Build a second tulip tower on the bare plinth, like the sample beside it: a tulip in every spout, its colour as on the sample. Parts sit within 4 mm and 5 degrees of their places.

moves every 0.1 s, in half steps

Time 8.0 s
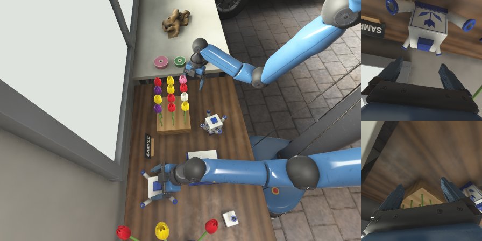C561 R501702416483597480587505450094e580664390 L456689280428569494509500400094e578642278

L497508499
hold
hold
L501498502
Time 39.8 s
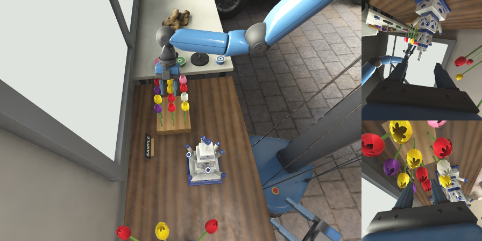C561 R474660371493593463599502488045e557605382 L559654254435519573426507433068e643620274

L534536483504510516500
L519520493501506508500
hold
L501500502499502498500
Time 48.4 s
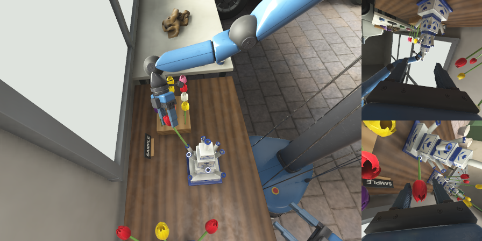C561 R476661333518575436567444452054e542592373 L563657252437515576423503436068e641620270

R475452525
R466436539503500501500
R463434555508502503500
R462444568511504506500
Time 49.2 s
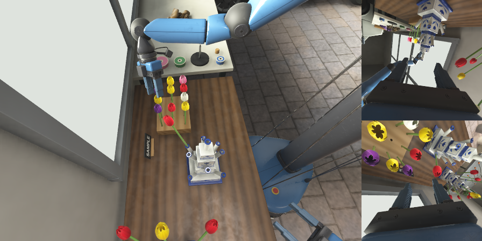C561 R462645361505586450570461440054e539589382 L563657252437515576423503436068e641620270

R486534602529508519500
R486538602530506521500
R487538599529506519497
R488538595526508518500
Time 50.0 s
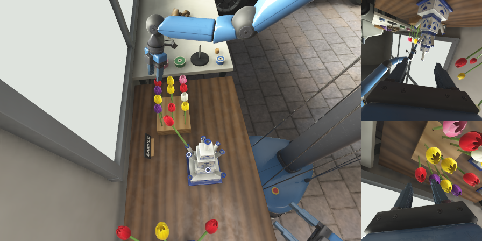C561 R457660396480596482569500427048e546595389 L563657252437515576423503436068e641620270

R501500502502500499497
hold
hold
hold
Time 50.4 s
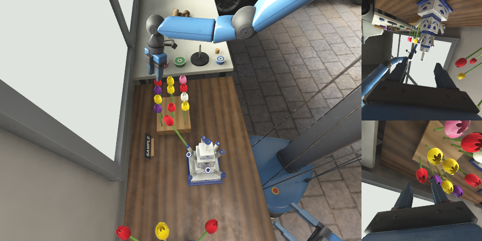C561 R457660397480596483569501427045e546595389 L563657252437515576423503436068e641620270

R500500500
hold
hold
R502522499501500502500
R504544499501500504497
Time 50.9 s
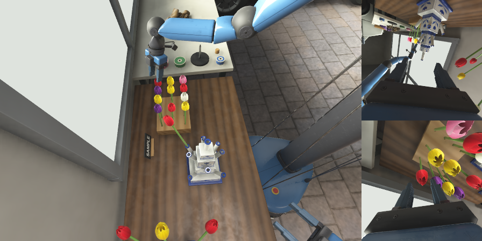C561 R457663397480596483569501427045e546595389 L563657252437515576423503436068e641620270

R506550498501500504500
R503546501
R501538502501500502497
R500526500
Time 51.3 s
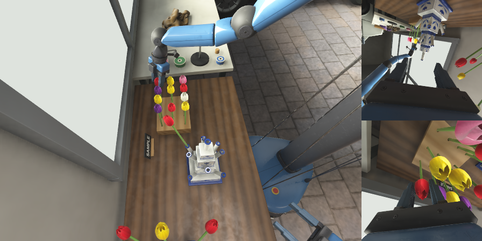C561 R458673397478596483569503427039e546595389 L563657252437515576423503436068e641620270

R500514500500500500497
hold
R500498500500502500497
hold
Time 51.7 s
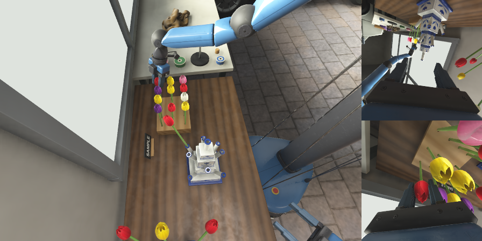C561 R458674397478596483568503427034e545594389 L563657252437515576423503436068e641620270

hold
R500500500500498500497
hold
R500498500500500500500
hold
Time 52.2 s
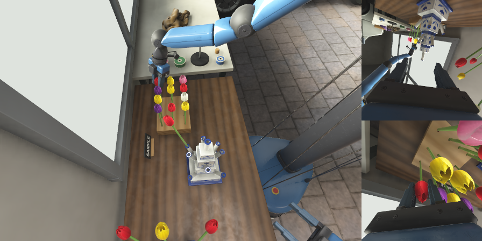C561 R458674396478596483568503427032e545594389 L563657252437515576423503436068e641620270

R500500500500500500497
hold
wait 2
R503496501
R503478501500500500497
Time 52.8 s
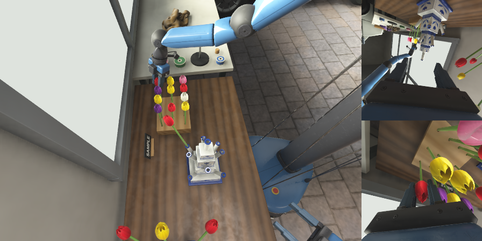C561 R458673397478596483569503427031e545594389 L563657252437515576423503436068e641620270

R502458499
R502440499
R502430499499502503500
R503416501498504511500
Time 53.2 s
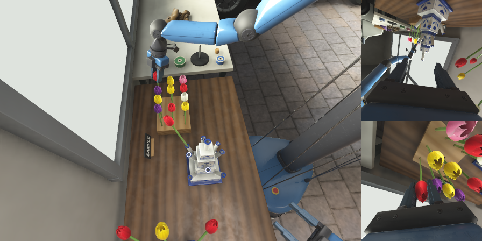C561 R458661397477596483568503427030e549598389 L563657252437515576423503436068e641620270

R509406501498506522500
R514400497497508531500
R518398491496510534500
R522398481494512534500
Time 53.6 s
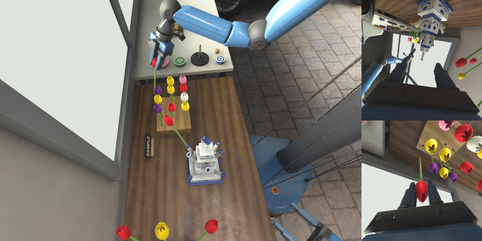C561 R461640396457589483561515423029e561607387 L563657252437515576423503436068e641620270

R527402470493512533500
R534412455492512529500
R539424440489512526500
R545442429486512520500
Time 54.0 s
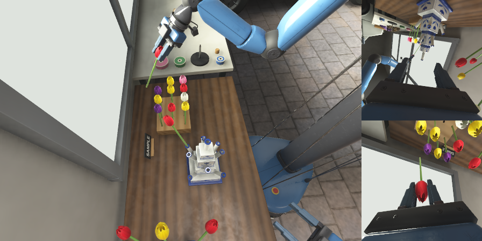C561 R468620387437576483549523416029e574614382 L563657252437515576423503436068e641620270

R553458421484510515500
R561476419482510509500
R568490420480510504500
R574504424480510499500
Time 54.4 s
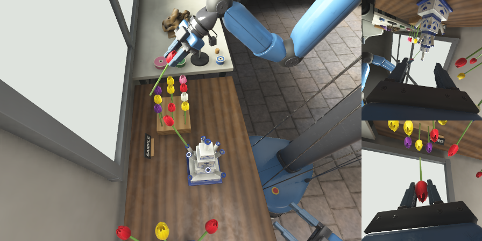C561 R482614370430569480540515410029e589618377 L563657252437515576423503436068e641620270

R578514431479510495500
R584524440478510493500
R589532446479508491500
R592538456479508489500
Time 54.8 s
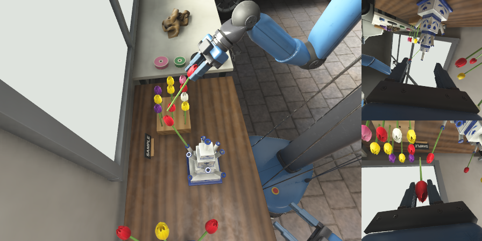C561 R500619356432568475533499406029e609620375 L563657252437515576423503436068e641620270

R591542465479510489500
R591546469480510486500
R592548473480508486500
R592550477480508486500
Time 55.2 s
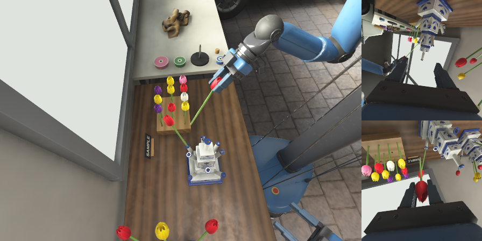C561 R521629349436570469525481405029e632617379 L563657252437515576423503436068e641620270

R591552480480510486500
R587554481482510488500
R580552484482508488500
R559544486487506490500
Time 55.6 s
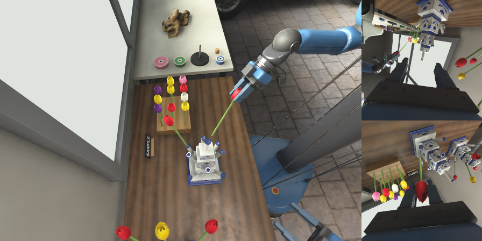C561 R540641345441572463516466407029e651608387 L563657252437515576423503436068e641620270

R537534490491504493500
R515518494
hold
hold
